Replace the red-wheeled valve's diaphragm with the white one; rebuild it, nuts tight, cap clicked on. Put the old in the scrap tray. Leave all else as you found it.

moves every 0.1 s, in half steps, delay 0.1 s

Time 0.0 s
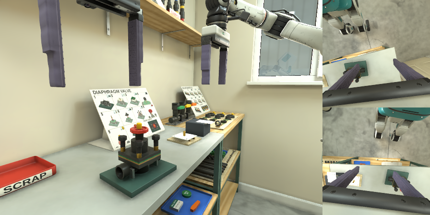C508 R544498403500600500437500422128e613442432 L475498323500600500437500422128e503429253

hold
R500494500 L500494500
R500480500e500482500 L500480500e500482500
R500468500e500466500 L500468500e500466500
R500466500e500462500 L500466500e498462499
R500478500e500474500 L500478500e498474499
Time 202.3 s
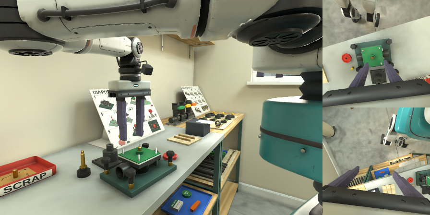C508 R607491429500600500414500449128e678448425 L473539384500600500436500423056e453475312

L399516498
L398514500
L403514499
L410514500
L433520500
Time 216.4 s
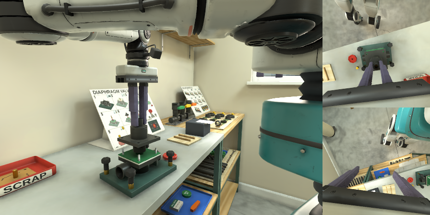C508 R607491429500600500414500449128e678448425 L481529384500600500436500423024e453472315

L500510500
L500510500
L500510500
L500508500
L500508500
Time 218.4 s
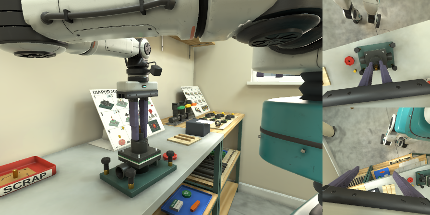C508 R607491429500600500414500449128e678448425 L481540384500600500436500423024e453476314

hold
hold
hold
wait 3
L500482500500496500500
L500462500500490500500
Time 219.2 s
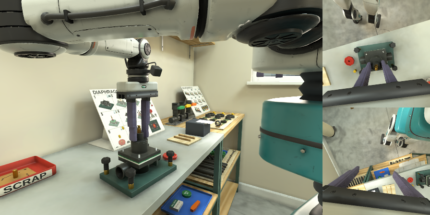C508 R607491429500600500414500449128e678448425 L481540384500600500436500423040e453476314

L500442500500482500500e497470503
L501430498500474500500
L501438493500472500500
L498460483498474499494
L495490468498474499500
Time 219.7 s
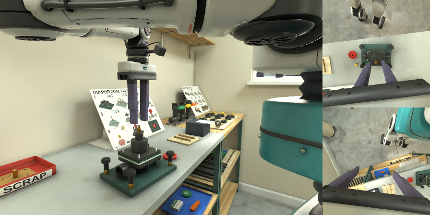C508 R607491429500600500414500449128e678448425 L481526384500600501451500413040e453470314

L494514457500474500500
L494536441500470500500
L492550430500468500500
L492556427498466499500
L493558433498466499500
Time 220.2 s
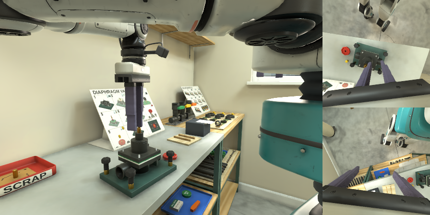C508 R607491429500600500414500449128e678448425 L479531370500600501476500403034e453472300

L493566451500468500500
L495570471500470500500
L498560486500476500500
L501546496500482500500
L500530500500488500500
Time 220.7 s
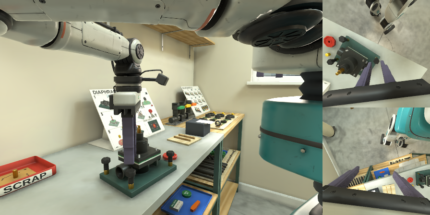C508 R607491429500600500414500449128e678448425 L478548359500600500504500400034e454476287

L499516502500494500500
L500506500
L500502500
hold
hold
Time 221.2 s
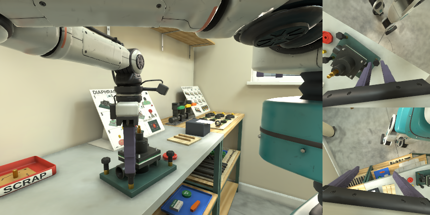C508 R607491429500600500414500449128e678448425 L478552359500600500510500401034e454477288

L500510500
L500520500
L500520500
L500512500
L500506500
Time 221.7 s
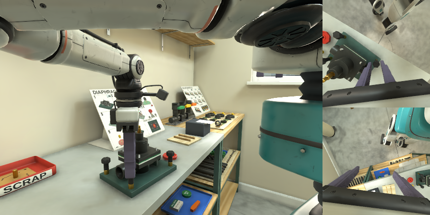C508 R607491429500600500414500449128e678448425 L478556359500600500510500401034e454478288

hold
hold
L500500500500500500482
hold
hold
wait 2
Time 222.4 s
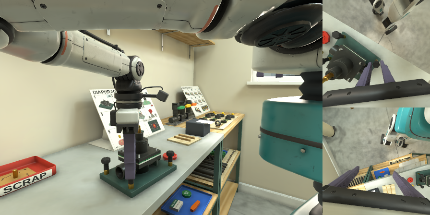C508 R607491429500600500414500449128e678448425 L478556359500600500510500401025e454478288

hold
L500496500
L500482500500496500500
L500464500500488500500
L500442500500480500500
L500424500500472500500
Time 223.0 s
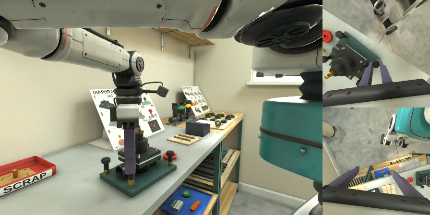C508 R607491429500600500414500449128e678448425 L478552359500600500514500401024e454477287

L500418503498468499500e496476505
L504426508498468499500e494476513
L509444528500468500500
L513464544500468500500
L515488551500470500500
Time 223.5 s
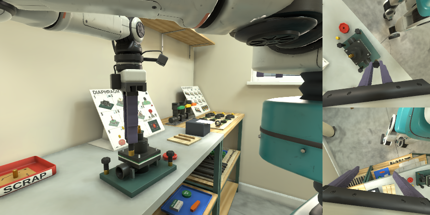C508 R607491429500600500414500449128e678448425 L479533361500600501542501409024e454472291

L516508547500474500500
L510524532500478500500
L503530515500482500500
L502526504501488498500
L500516500503492500500
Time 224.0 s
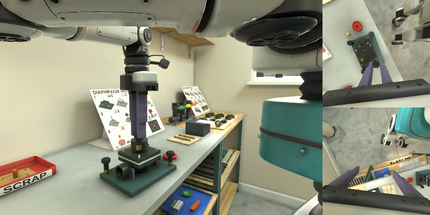C508 R607491429500600500414500449128e678448425 L482535371500600499562500421024e452473303

hold
L500502500500500500500
hold
hold
L498502499
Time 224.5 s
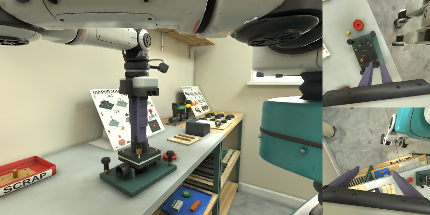C508 R607491429500600500414500449128e678448425 L482537371500600500565500424024e452474302

L498504499
L501508498
L501510498
L500508500
L500508500
